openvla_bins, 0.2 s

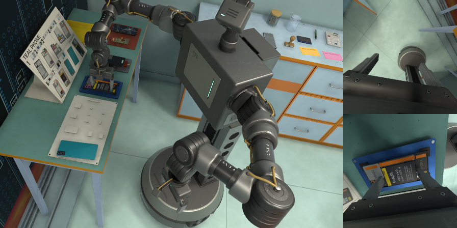R -363 -153 1579, -15 62 77, 98 19 3, 90. L 1 278 1037, -15 62 77, -46 -74 50, 110. Base. Camera 2011, 15 -62 -77

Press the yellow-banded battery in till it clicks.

128 127 127 128 128 128 124 128 128 128 128 128 128 255 128 128 128
